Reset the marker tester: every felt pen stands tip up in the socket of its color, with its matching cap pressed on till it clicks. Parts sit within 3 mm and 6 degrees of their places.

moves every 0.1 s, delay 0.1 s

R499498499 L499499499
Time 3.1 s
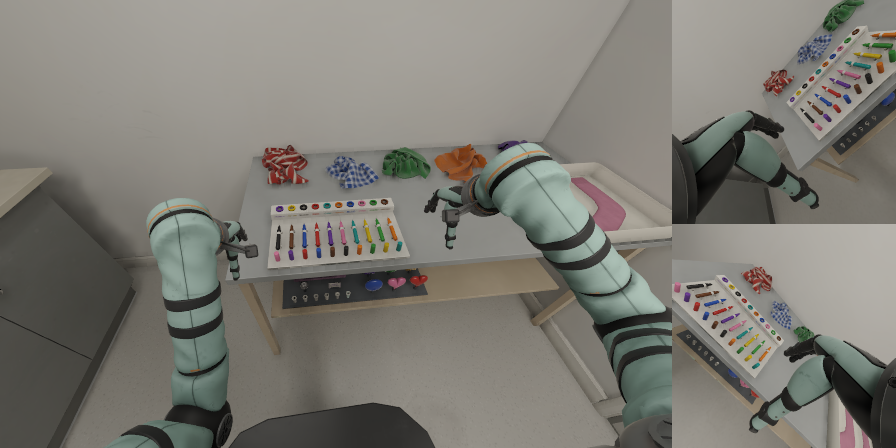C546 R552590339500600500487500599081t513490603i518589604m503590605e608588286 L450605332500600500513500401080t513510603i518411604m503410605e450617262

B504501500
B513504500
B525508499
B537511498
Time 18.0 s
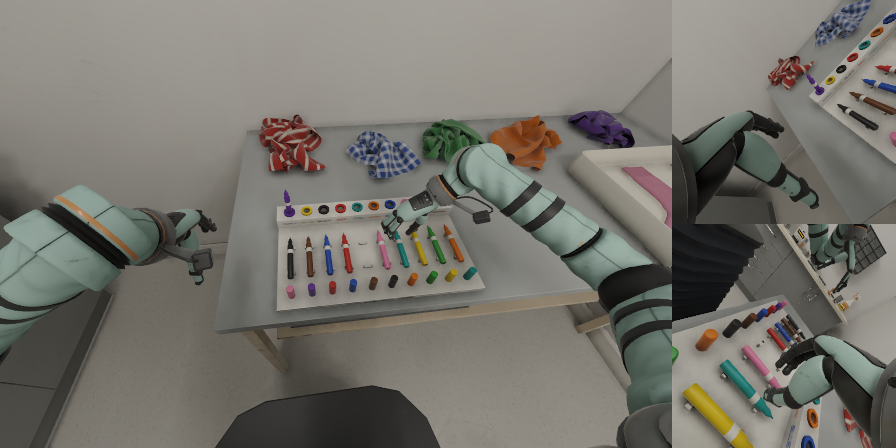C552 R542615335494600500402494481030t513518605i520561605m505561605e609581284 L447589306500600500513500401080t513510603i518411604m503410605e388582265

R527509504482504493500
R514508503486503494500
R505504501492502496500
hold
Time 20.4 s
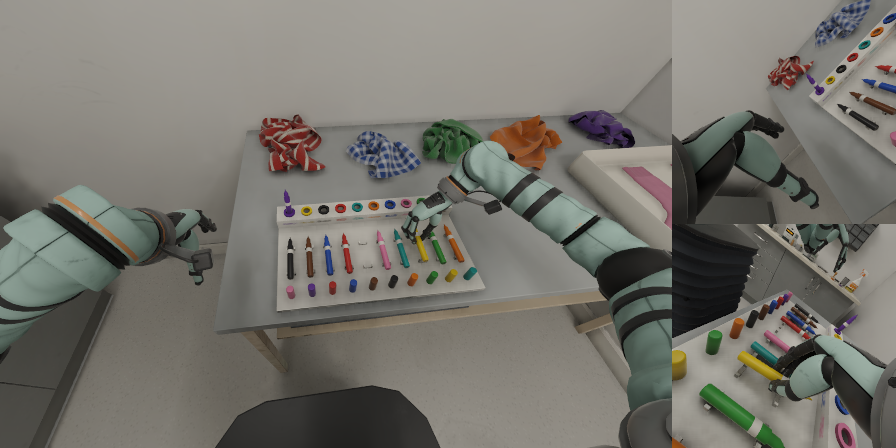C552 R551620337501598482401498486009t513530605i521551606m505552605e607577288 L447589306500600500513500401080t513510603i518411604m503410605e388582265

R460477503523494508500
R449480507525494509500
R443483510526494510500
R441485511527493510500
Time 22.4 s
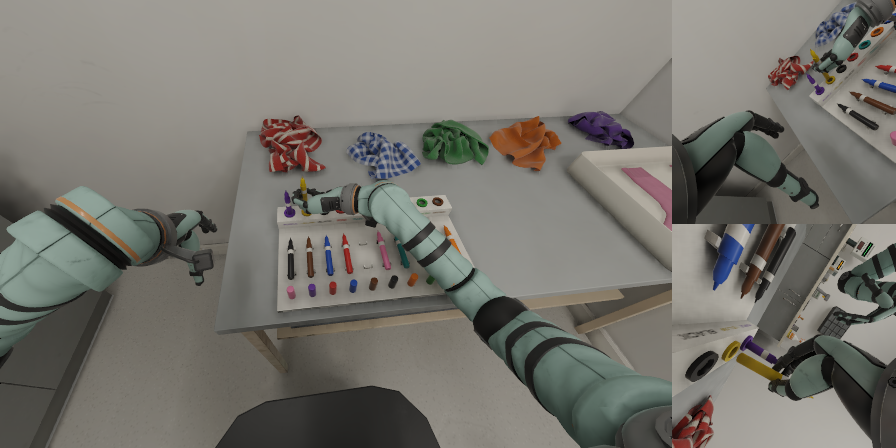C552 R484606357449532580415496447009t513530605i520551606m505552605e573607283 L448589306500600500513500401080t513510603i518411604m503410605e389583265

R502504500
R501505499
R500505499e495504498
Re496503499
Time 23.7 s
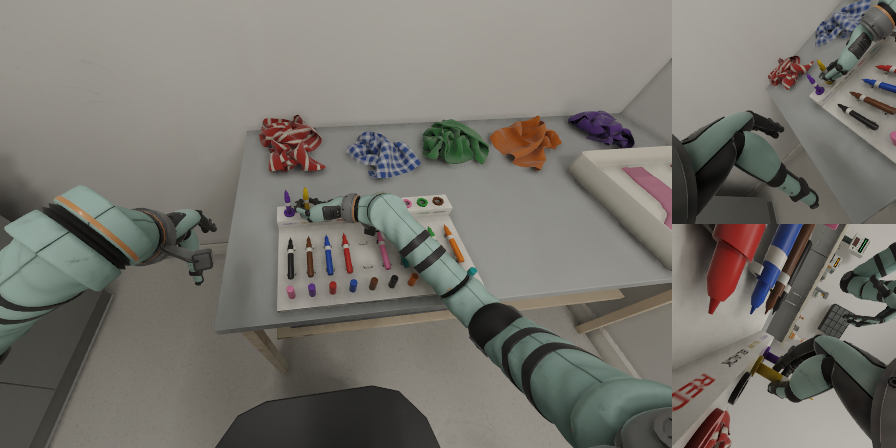C552 R485615357448535578415493447012t513528605i520552605m505552605e571610280 L448589306500600500513500401080t513510603i518411604m503410605e389582265

R506490484493501497500t501493500i500505500m500506500
R511482472487503495500t500491500i500508500m500508501
R510481468482504493500i500506500m500505501e518492503
R505484470479504492500
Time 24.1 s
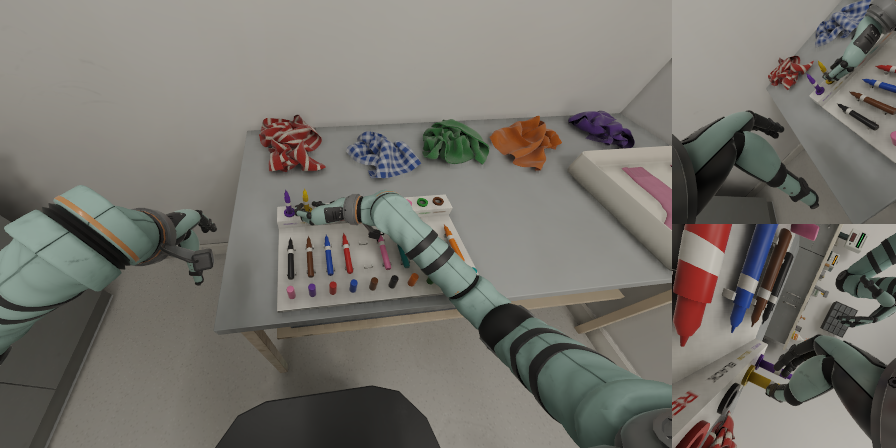C552 R487612351452545575414491450023t513522605i520557605m506558605e577608280 L448589306500600500513500401080t513510603i518411604m503410605e389582265

R498489473476505491500
R491493475473506490500
R485497478473506489500
R483500481473505489500
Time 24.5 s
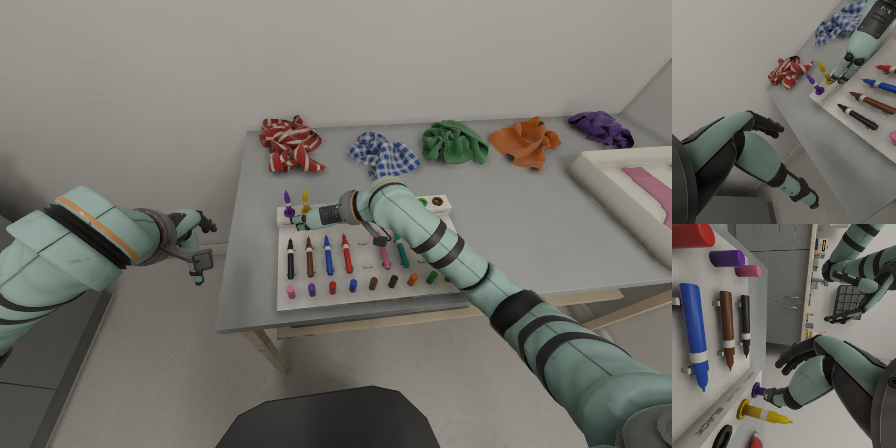C552 R487609339465574558409487461030t513518605i520560605m506561606e578603286 L447589306500600500513500401080t513510603i518411604m503410605e389583265

R485503484473505489500
R488505486473505490500e480483520
R490507490474506490500e478484516
R490509493474506490500e477484515
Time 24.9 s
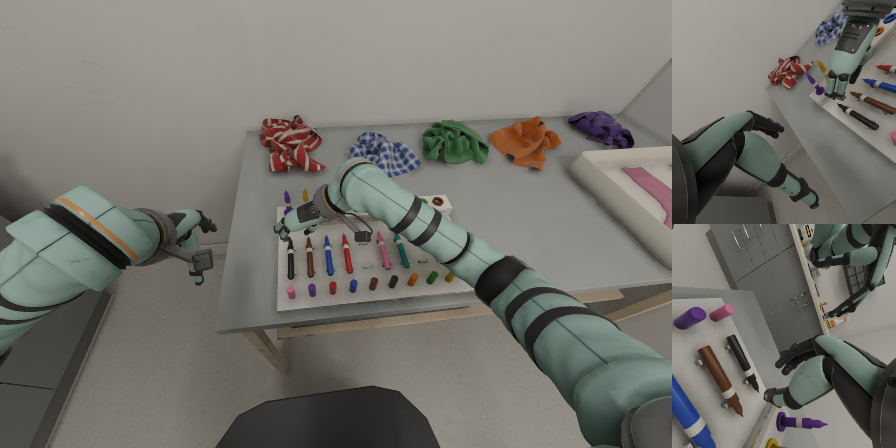C552 R481611330483595525404489474030t513518605i520560605m506561606e571594296 L448589306500600500513500401080t513510603i518411604m503410605e389582265

R490510496475505490500
R492512498477505491500
R494511500481504493500
R497510501486503495500
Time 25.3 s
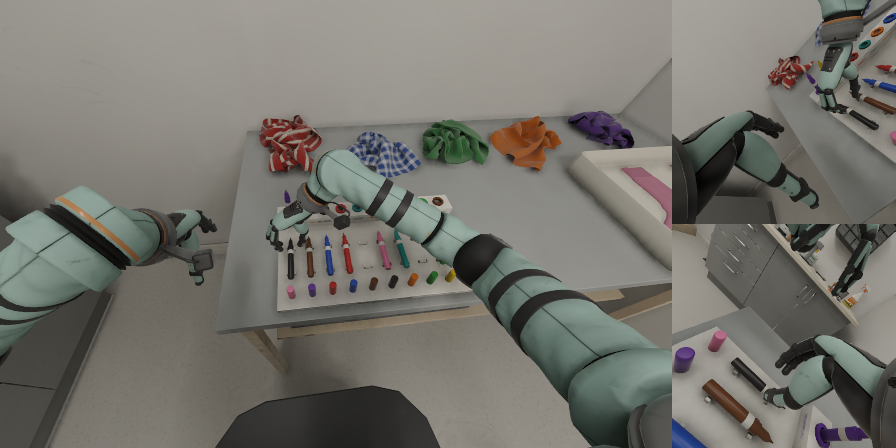C552 R477617328499599488401497485030t513518605i520560605m506561606e561588302 L448589306500600500513500401080t513510603i518411604m503410605e389582265

R500505500492502497500
hold
hold
R501499499
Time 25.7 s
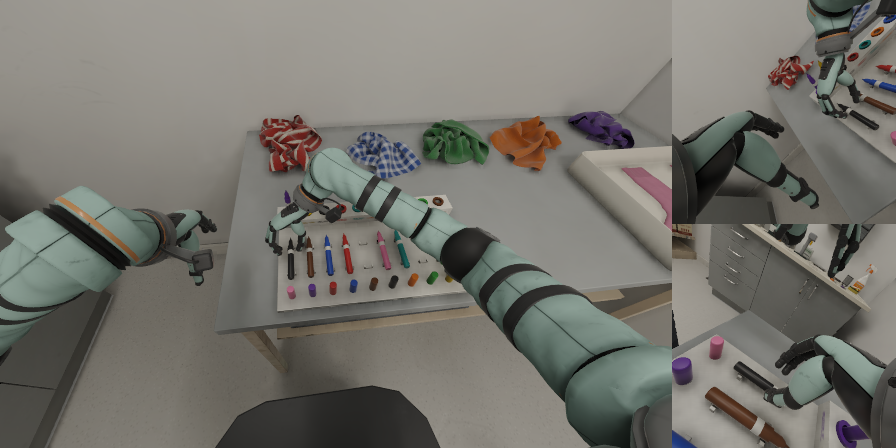C552 R476620327503596474401500488030t513518605i520560605m506561606e557586303 L448589306500600500513500401080t513510603i518411604m503410605e389582265

hold
R500499499500500500500
R501503499t500507500i500495500m500494500
R501511499
R501515499t500507500i500495500m500494500
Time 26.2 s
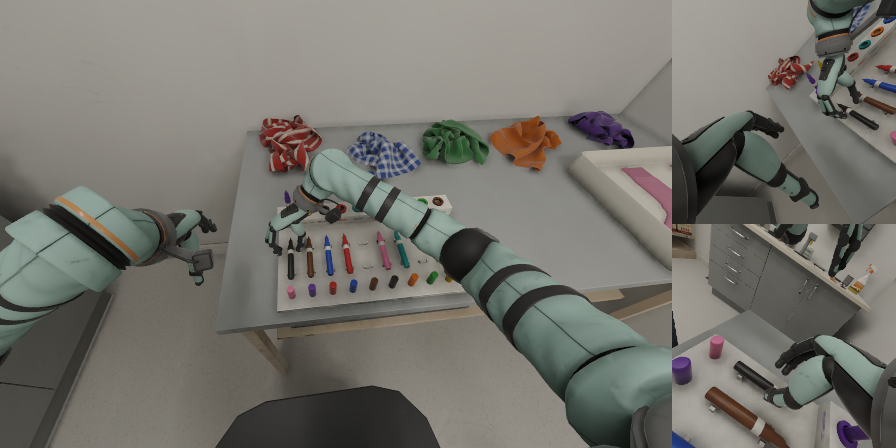C552 R476621327503597474401500488028t513519605i520559605m506559606e557587303 L448589306500600500513500401080t513510603i518411604m503410605e389582265

R501513499t500506500i500495500m500494500
R501508499t500505500i500495500m500494500
Rt500505500i500494500m500494500
Rt500500499i500494500m500493499
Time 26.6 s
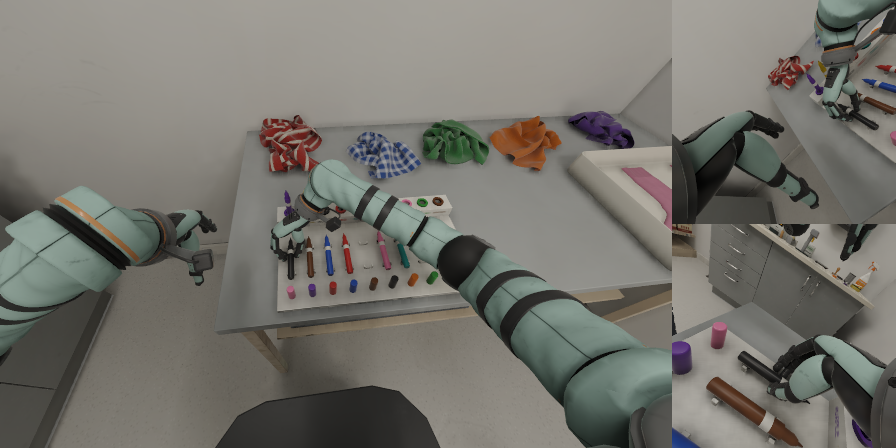C552 R476627327503596474401500488013t513527605i520553605m506551606e556589301 L448589306500600500513500401080t513510603i518411604m503410605e389582265

Rt500503499i499497500m500498499
Rt501508498i499498499m500497498
Rt501513497i499498499m499497498
Rt501515495i499496498m499495497
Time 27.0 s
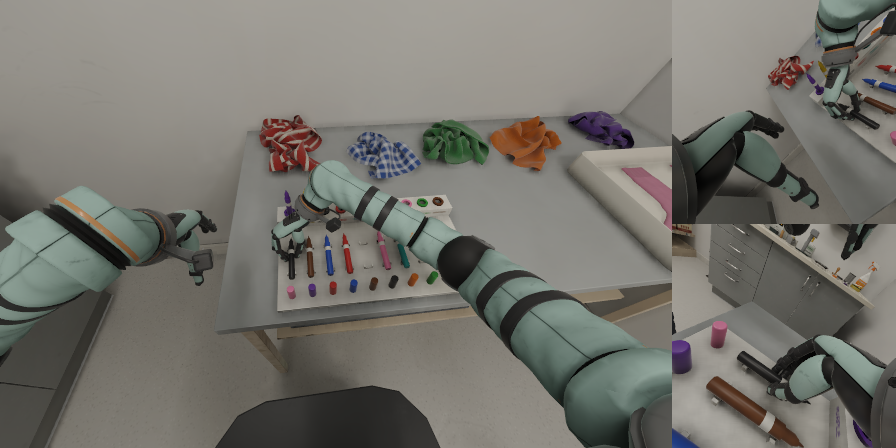C552 R476627328503597474401500488010t513527605i520550606m506549606e556589301 L448589306500600500513500401080t513510603i518411604m503410605e389582265

Rt501513496i499495498m499494497
R500495499i499494498
R500489499m500493497
R502482500504499501500
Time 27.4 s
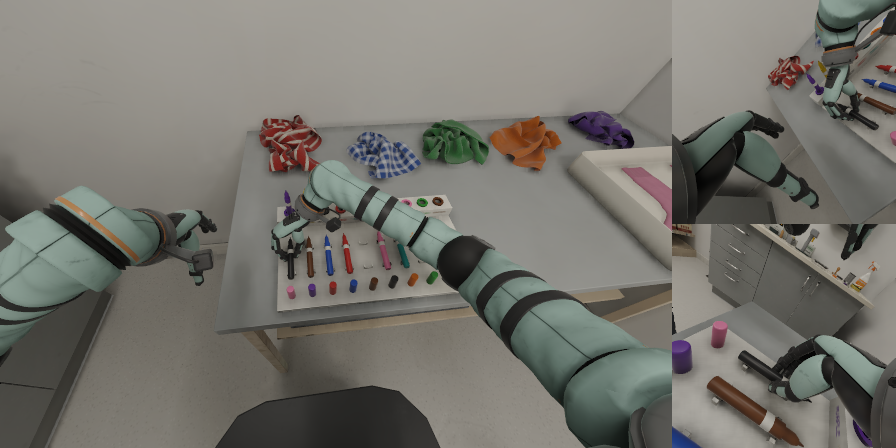C552 R476626327503597474401500488009t513529605i520551606m505550606e556589301 L448589306500600500513500401080t513510603i518411604m503410605e389582265

R504476500511498504500
R507474503517496506500
R512476507521494508500
R515479513524494509500
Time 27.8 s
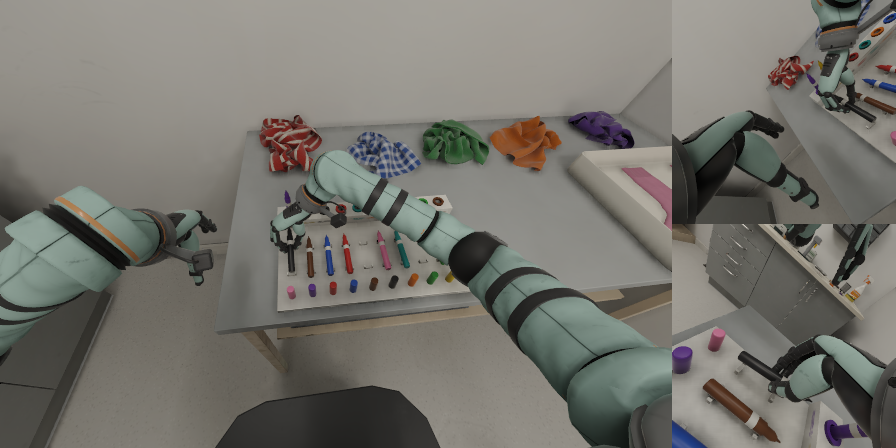C552 R477618329499599489401497484009t513529605i520551606m506550606e561588302 L448589306500600500513500401080t513510603i518411604m503410605e389582265

R518481517525494509500
R519484520526494509500e519513488
R519487521527494509500
R518489520527494509500
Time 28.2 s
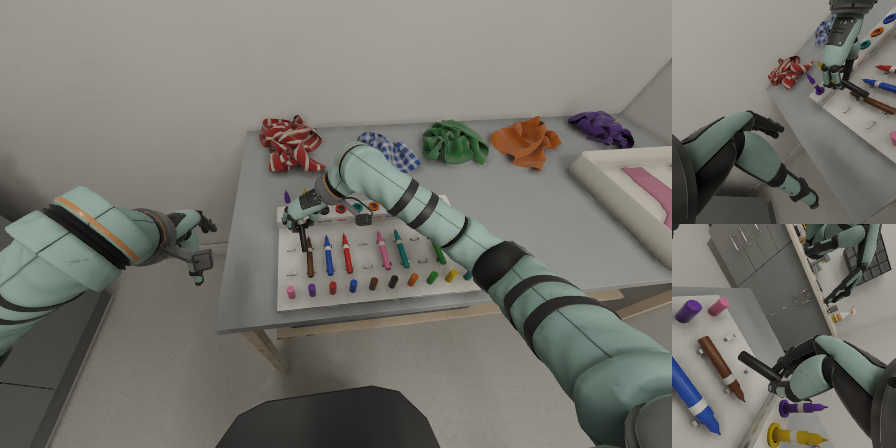C552 R484609338484595526404492473009t513529605i520551606m506550606e571591298 L448589306500600500513500401080t513510603i518411604m503410605e389582265

R519491520527493510500
R518494521527493510500
R517497521527494509500
R514499520526495509500
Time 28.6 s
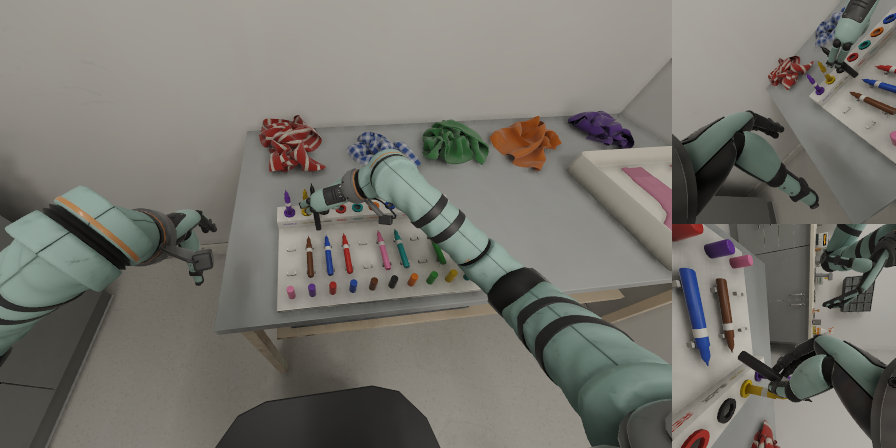C552 R491605348467574559409491460009t513529605i520551606m506550606e578598291 L448589306500600500513500401080t513510603i518411604m503410605e389582265

R509500517525495509500e497519480
R505501513523495508500
R502501508521495507500
R501501504515497505500
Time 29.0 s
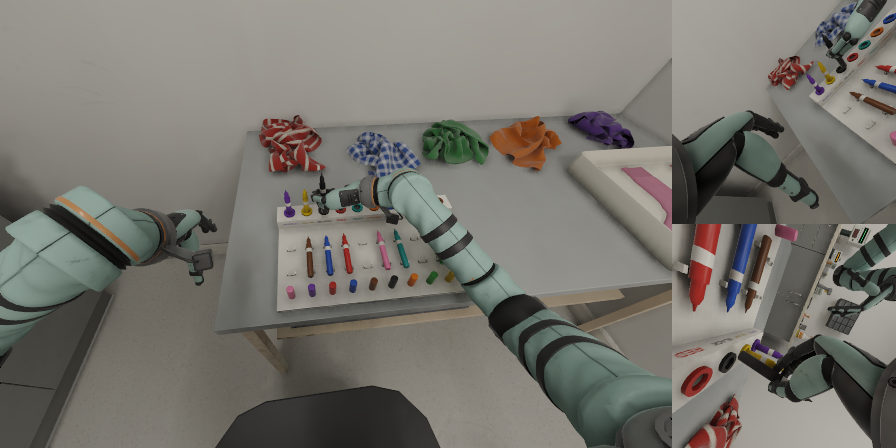C552 R495605357454543577413496450009t513529605i520551606m506550606e579606282 L447589306500600500513500401080t513510603i518411604m503410605e389582265

hold
hold
hold
hold
hold
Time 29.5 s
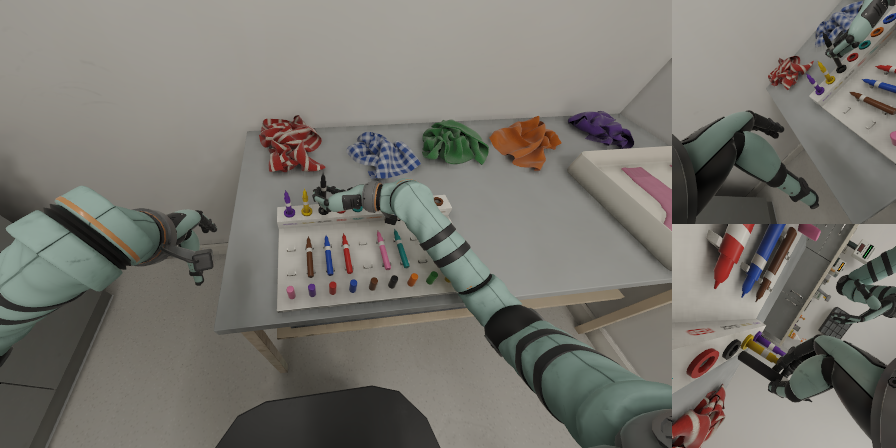C552 R495605358450531581415499448009t513529605i520551606m506550606e578609280 L447589306500600500513500401080t513510603i518411604m503410605e389582265

R500501499501500500500
R499503499
R499504498501500499500
R500504498
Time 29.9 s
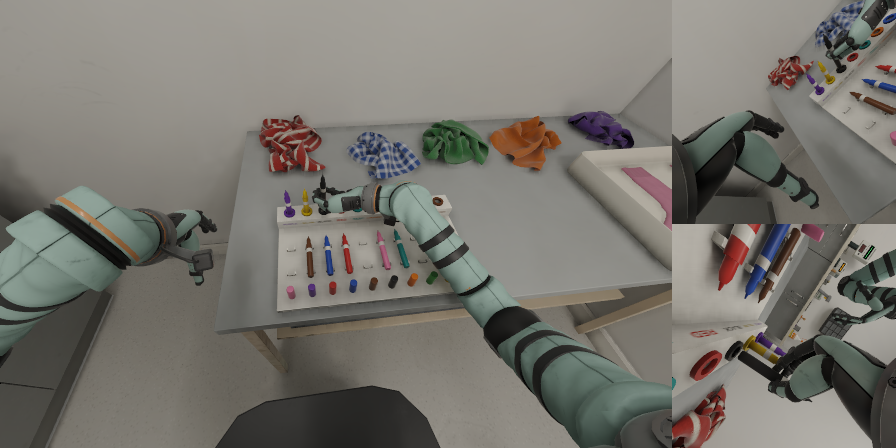C552 R495606358450530581415500448009t513529605i520551606m506550606e577609279 L447589306500600500513500401080t513510603i518411604m503410605e389583265

R501505499
R501505499
R500503499
R500500499
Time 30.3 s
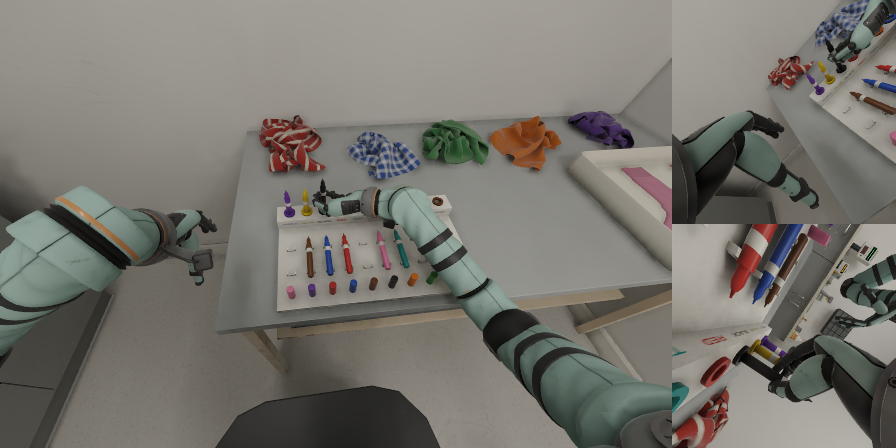C552 R495609358450530581415500447009t513529605i520551606m506550606e577610278 L447589306500600500513500401080t513510603i518411604m503410605e389583265

hold
hold
R500507499t500506499i499497499m500497499
R500515499t499500500i500499500m500499500
R501513499t500499500i500501500m500501500
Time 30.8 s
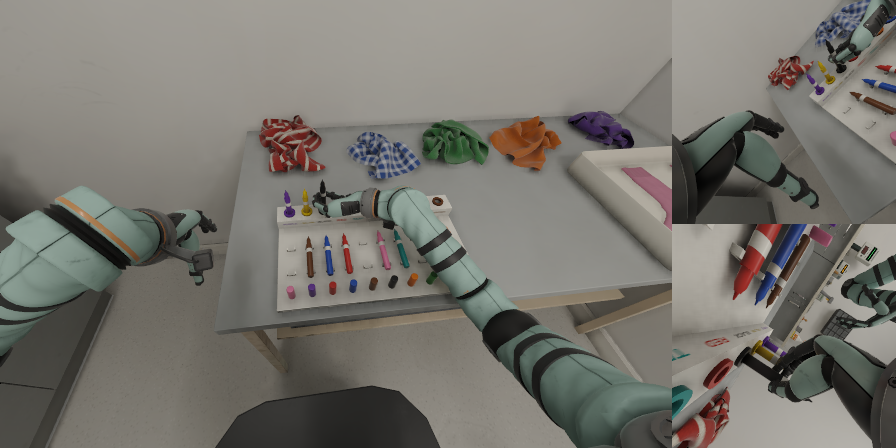C552 R495611358450530581415501447009t513529605i520551606m506550606e576610278 L447589306500600500513500401080t513510603i518411604m503410605e389583265

R501507499t500499500i500502500m500502500
R500503499t500499500i500503500m500503500
R501499497499500500500t500498500i500503500m500503500
R506490485493501498500t500492500i500508500m500508500
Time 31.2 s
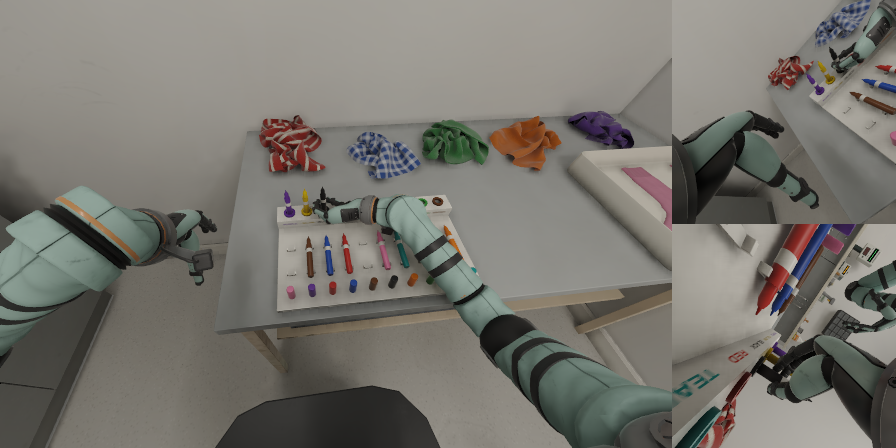C552 R495615358450530581415501447013t512527605i520553606m506552606e576611276 L447589306500600500513500401080t513510603i518411604m503410605e389583265

R511482472487503495500t500492499m500508499e522495498
R511481468481504494500e522491503
R509484470477505493500e519485510
R508488474475506491500e515481517
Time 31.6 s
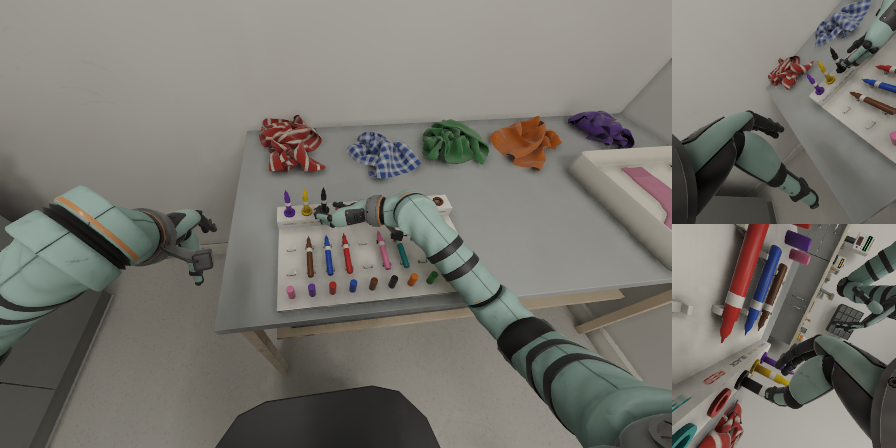C552 R499610348455547576413496451028t512519604i520560606m506560605e583609276 L447589306500600500513500401080t513510603i518411604m503410605e388582265

R506493478473506490500
R504497481471506490500m499500500
R502500483471506490500
R505503486472506490500
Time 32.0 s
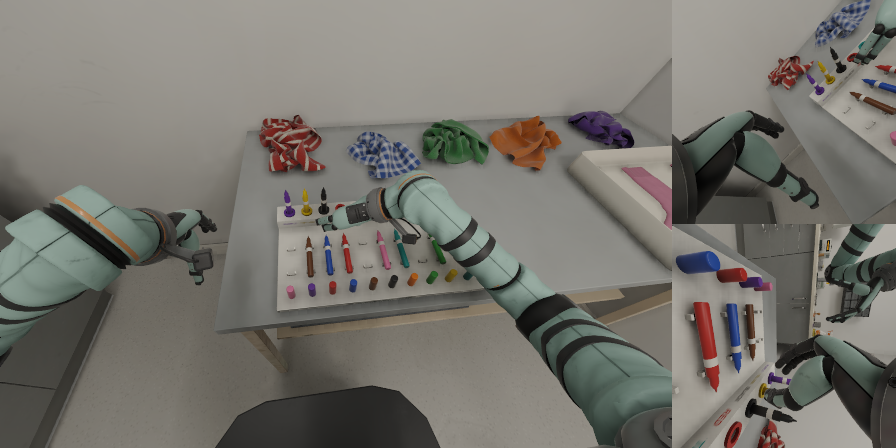C552 R502609338471579554408492462030t512518604i520560606m506561605e589600284 L447589306500600500513500401080t513510603i518411604m503410605e389582265

R509505489472506490500
R510507493472506490500
R509509496472507490500e493483516
R508511499473506491500
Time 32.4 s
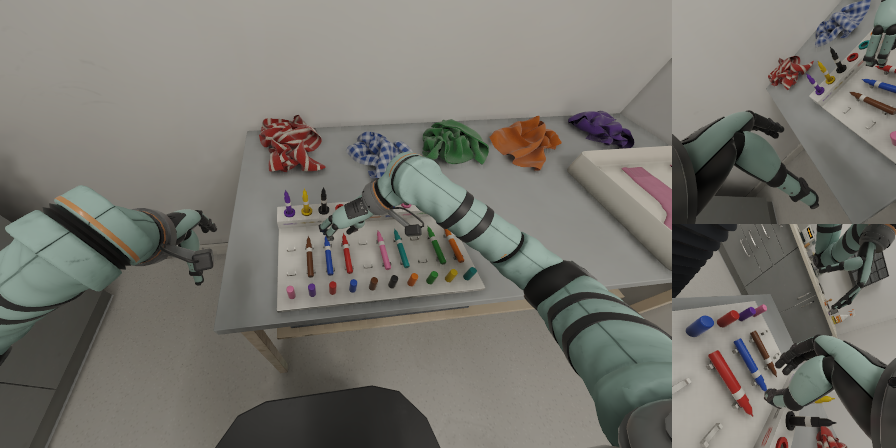C552 R505612332488597519403493475030t512518604i520560606m505561605e590590293 L447589306500600500513500401080t513510603i518411604m503410605e389582265

R507512501476505492500
R504511501480505493500
R502510501484504494500
R501505500491502497500
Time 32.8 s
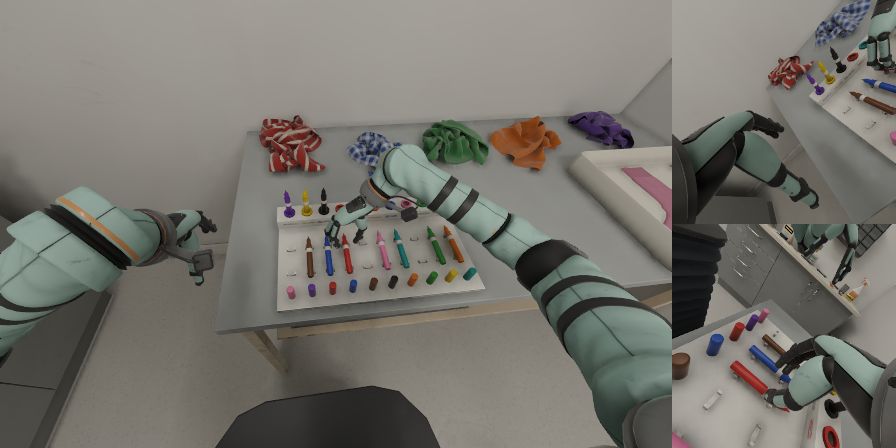C552 R508618331500598482401498486030t512518604i520560606m505561605e585585298 L447589306500600500513500401080t513510603i518411604m503410605e389583265

R500500499498501499500
hold
R501499499
hold
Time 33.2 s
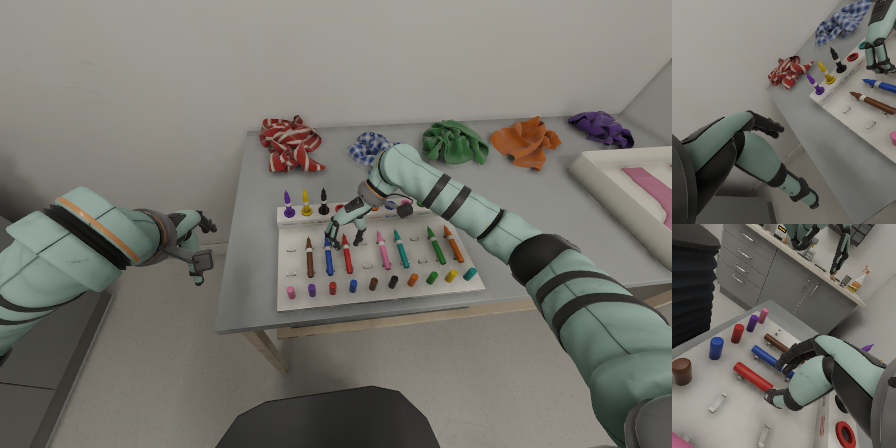C552 R509620331503597475401500488030t512518604i520560606m505561605e584585299 L447589306500600500513500401080t513510603i518411604m503410605e389582265

hold
R500508499t500504500i500494499m500496500
R501516499
R501515499500500500500t500504500i500494500m500496500
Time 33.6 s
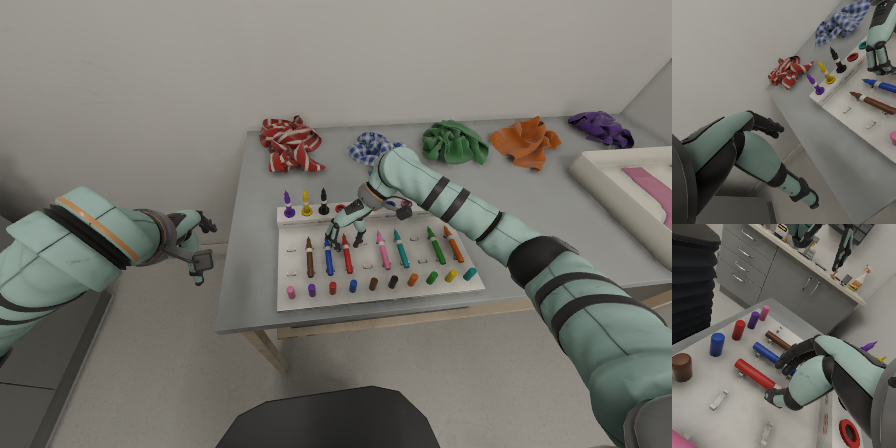C552 R509623331503597475401500488026t512520604i520558605m505559605e583585299 L447589306500600500513500401080t513510603i518411604m503410605e389583265

R500510499t500503500i500496500m500496500
R500505499t500503500i500496500m500496500
Rt500503500i500495500m500496500
Rt500503500i500496500m500496500
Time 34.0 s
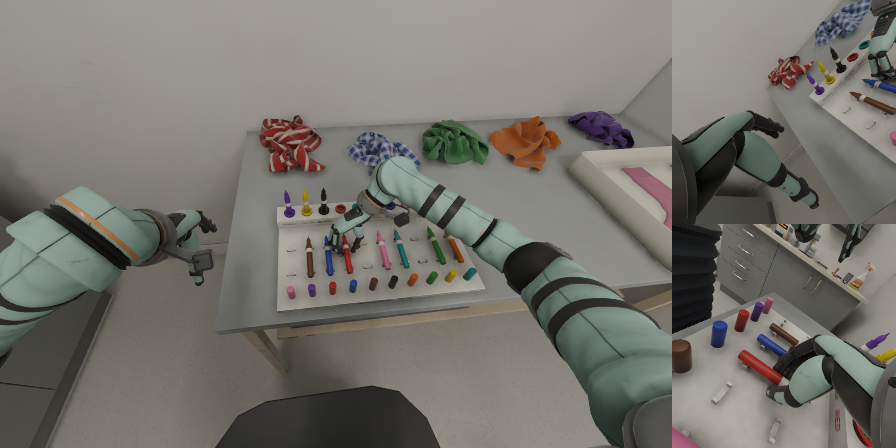C552 R509627331503597474401500488017t512524604i520552605m505554605e582588297 L447589306500600500513500401080t513510603i518411604m503410605e389583265

Rt500504500i500495500m500496500
Rt500504500m500496500
Rt500499500i499500500m500495500
Rm500495500
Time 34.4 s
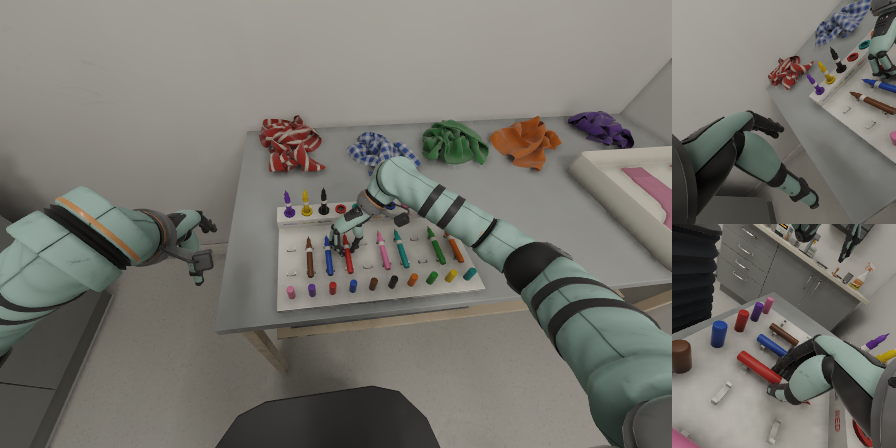C552 R509627331503597475401500488011t512526605i521549606m505550605e582588297 L447589306500600500513500401080t513510603i518411604m503410605e389583265

R501498499t500504499i499497499m500500499
R501492499t501509498i499494498m500498498
R501486499501500500500t501512497i499493498m500496497
R501479500507498503500t501512497i499493498m500495498
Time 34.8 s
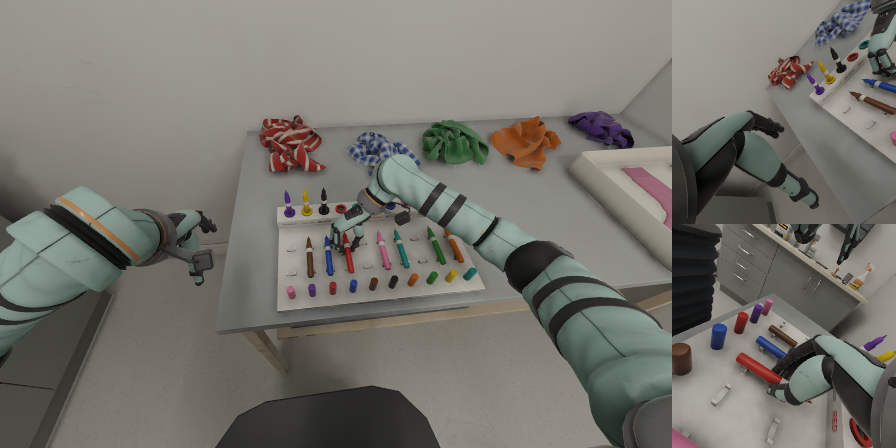C552 R509625331503597475401500488010t512526604i520548605m505549605e583587298 L448589306500600500513500401080t513510603i518411604m503410605e389583265

R500475501514496505500
R500475504519495507500
R500477508522495508500
R500480513525494509500
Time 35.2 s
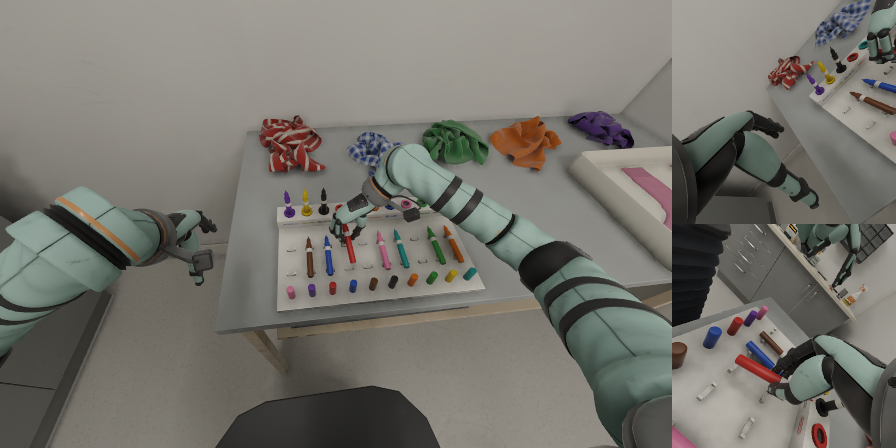C552 R509615334496600498402495481009t512527604i520548606m505549605e587586297 L447589306500600500513500401080t513510603i518411604m503410605e389583265

R499483517526494510500e502515489
R499485518527494510500
R499487518527494510500
R499490518527494510500
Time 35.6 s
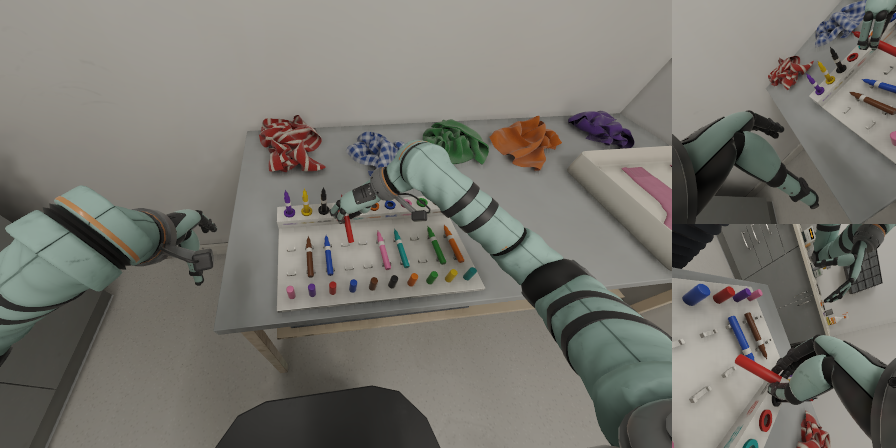C552 R508608343480591535405491469009t512527604i520548606m505549605e589591292 L447589306500600500513500401080t513510603i518411604m503410605e389582265

R500493518527494509500
R499495518527494509500
R499497518527494509500
R499500517526494509500e485523482
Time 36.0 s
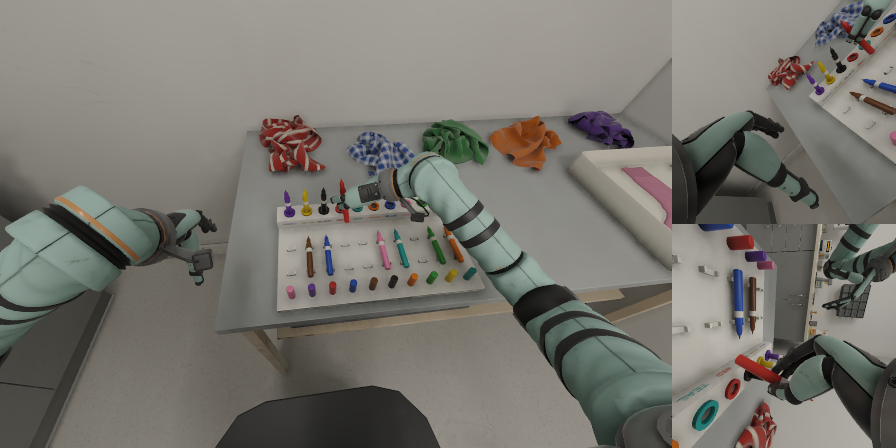C552 R507605352463567565410492457009t512527604i520548606m505549605e588599285 L447589306500600500513500401080t513510603i518411604m503410605e389582265

R500501515524495509500
R500501510522495508500
R499501505518496506500
R499500502511498504500
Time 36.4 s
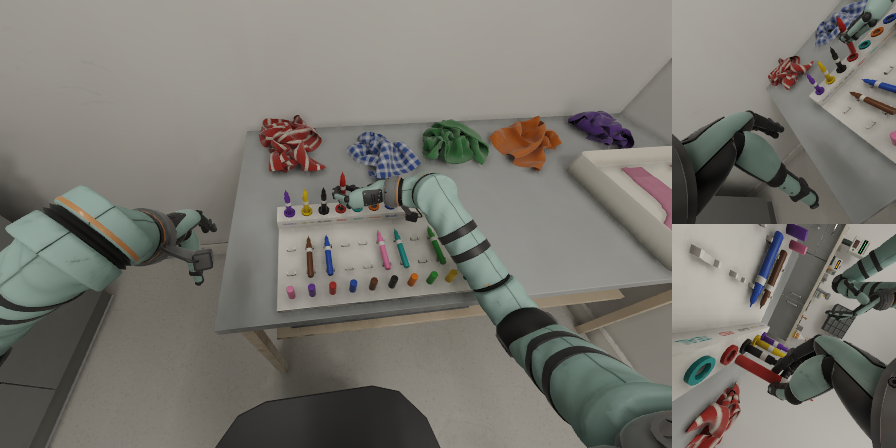C552 R506605359451536579415498448009t512527604i520548606m505549605e582608278 L447589306500600500513500401080t513510603i518411604m503410605e389582265

R500499500
Rt503511497m500496499
hold
hold
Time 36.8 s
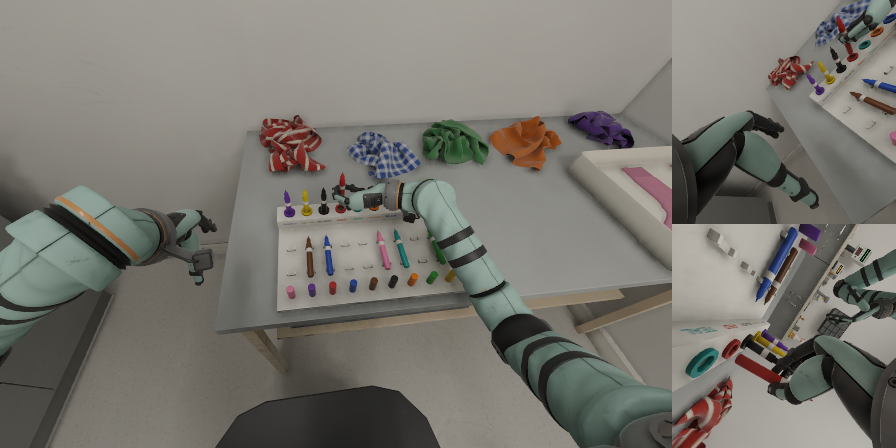C552 R506605360449530581415499447009t513527604i520548606m506549605e580610276 L447589306500600500513500401080t513510603i518411604m503410605e389582265

R501499499497500500500
R501500499494500501500
R500501498495500501500
R500502498
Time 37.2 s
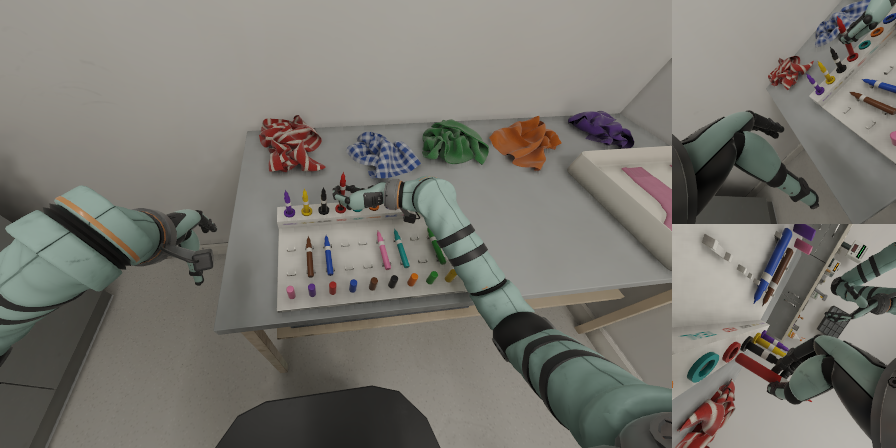C552 R506606359449534579415496447009t513527604i520548606m506549605e581609277 L447589306500600500513500401080t513510603i518411604m503410605e389582265

R500503499
R500504499
R500505499
R500505499
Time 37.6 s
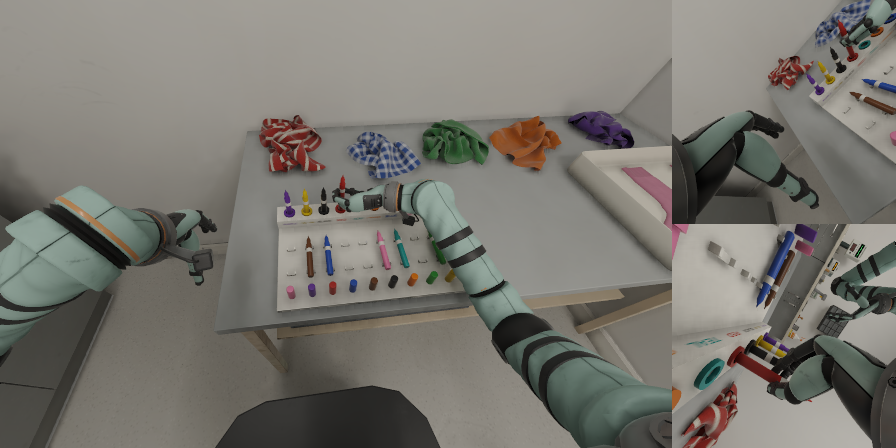C552 R506608359449535579415495447009t513527604i520548606m506549605e580610277 L447589306500600500513500401080t513510603i518411604m503410605e389582265

hold
hold
hold
R501507499t501506499i499496499m500498499
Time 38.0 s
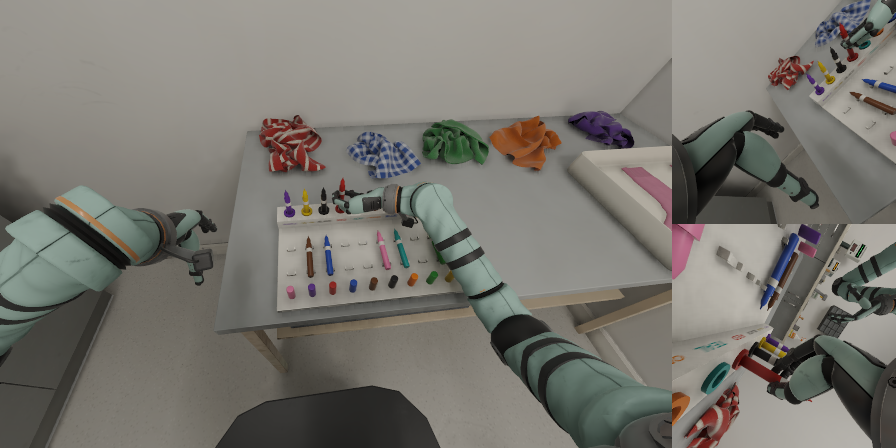C552 R506609359449535579415495447009t513527604i520548606m506549605e580610276 L447589306500600500513500401080t513510603i518411604m503410605e389582265

R501515499t499500500i500499500m500499500
R500514499t500499500i500501500m500501500
R500508499t500499500i500502500m500502500
R500503499t500498500i500503500m500503500
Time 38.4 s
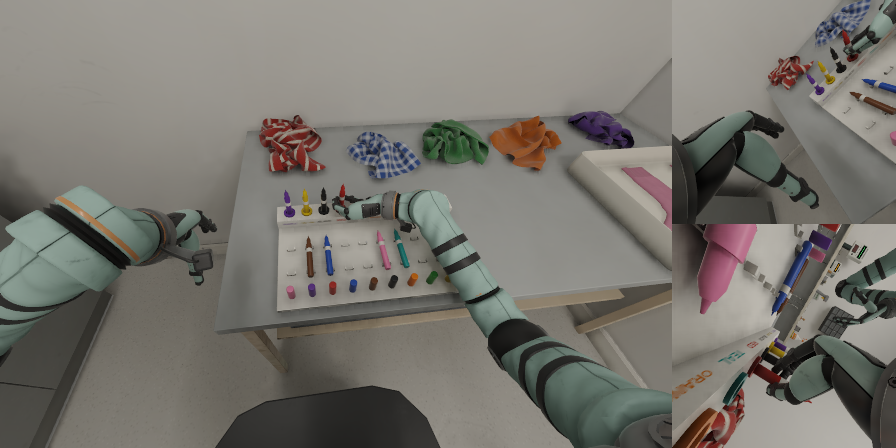C552 R506615359449534579415495447012t513525605i520549606m506549606e579612274 L447589306500600500513500401080t513510603i518411604m503410605e389582265

R501498497499500500500t500498500i500503500m500503500
R506490485493501498500t500492500i500510500m500509500
R511482473487503495500m500509500
R514481469482504493500t500496499i500507499e529488500
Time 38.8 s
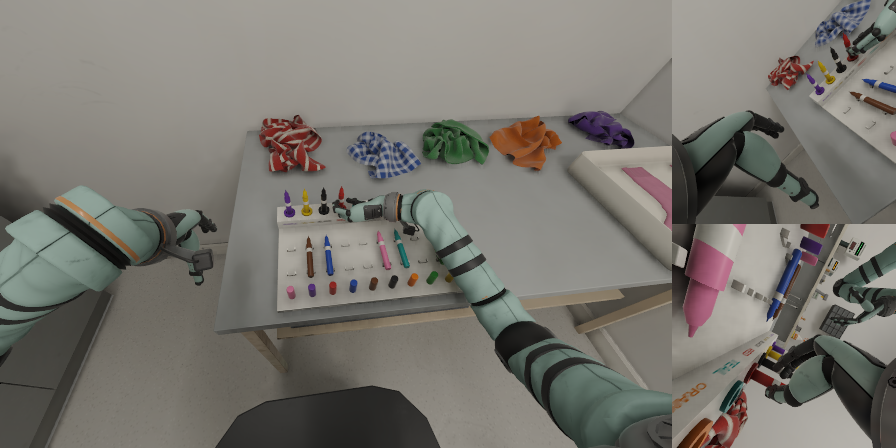C552 R508613355451541577414493449023t513520605i520556606m506556606e581611273 L448589306500600500513500401080t513510603i518411604m503410605e389582265

R514485470478505492500
R517489475476505491500
R520493480474505490500
R521497483473505489500
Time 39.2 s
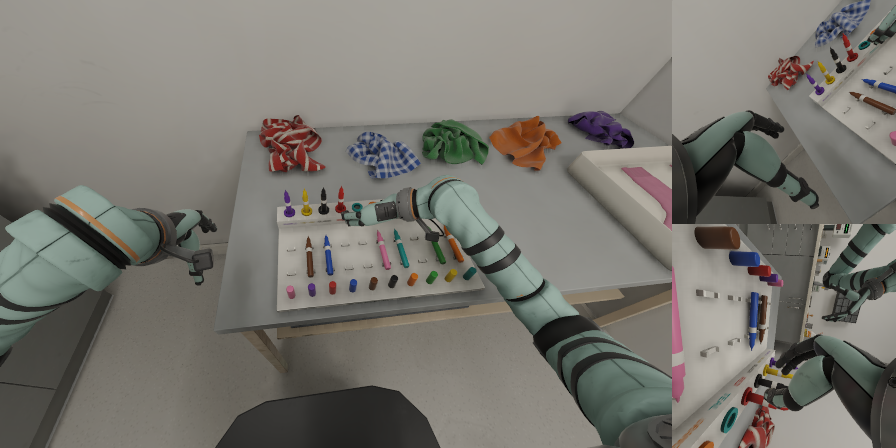C552 R515609343464570562410489459030t513518604i520561605m506561606e594604275 L447589306500600500513500401080t513510603i518411604m503410605e389582265

R522500485472506490500
R525503489472506490500
R528506492473505489500
R529508496473505489500
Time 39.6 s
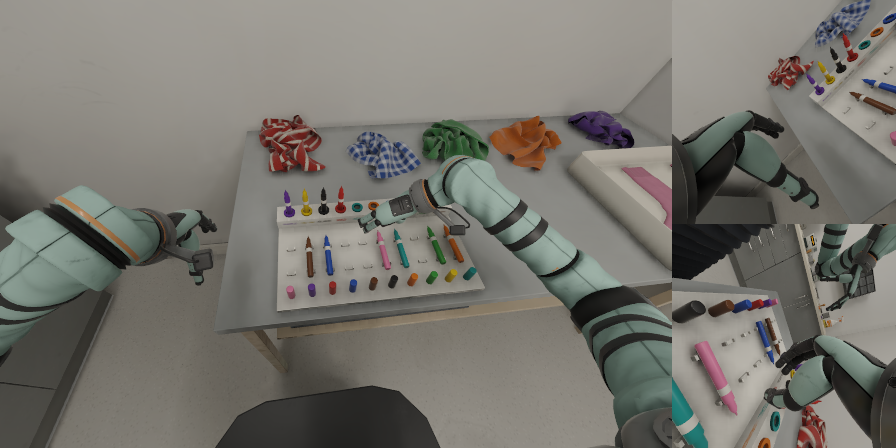C552 R526611336481593530405489472030t513518604i520561605m506561606e604591281 L447589306500600500513500401080t513510603i518411604m503410605e388582265

R529509499473506490500
R526511501475506490500
R522512502477505491500
R514511502480504492500
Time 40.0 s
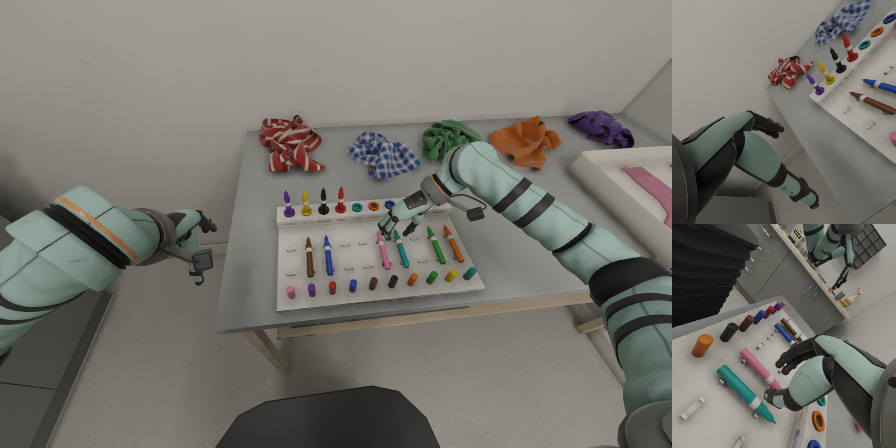C552 R538616335496600493402495483030t513518604i520561605m506561606e606580287 L447589306500600500513500401080t513510603i518411604m503410605e388582265

R507510502485503493500
R502505501492502496500
R500500499
hold
